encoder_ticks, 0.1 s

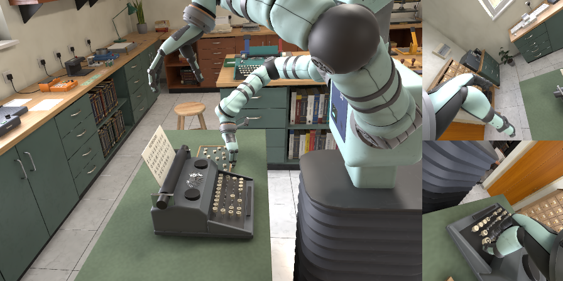R joints 59 64 -75 106 123 -55 -50, 398 -160 102, 7 2 -100, -19 98 1, 3, tips 13 29 104, 13 52 105, 6 37 56. L joints 138 72 -99 97 134 -115 115, 469 239 545, 0 0 -100, -87 -50 0, 81, tips 13 10 103, 18 -89 104, 3 -90 105. Torso joints 322. Base. Camera 306 888 746, 14 -88 -46, -99 -12 -7
2723,2779,1198,3249,3448,1427,1475,3,13,29,104,13,52,105,6,37,56,3617,2865,923,3156,3568,743,3357,81,13,10,103,18,-89,104,3,-90,105,322,0,0,2048

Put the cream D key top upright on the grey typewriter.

2753,2754,1133,3338,3120,1625,1866,0,13,34,103,13,47,104,5,37,56,3617,2865,923,3156,3568,743,3356,81,13,10,103,18,-89,104,3,-90,105,321,0,0,2048
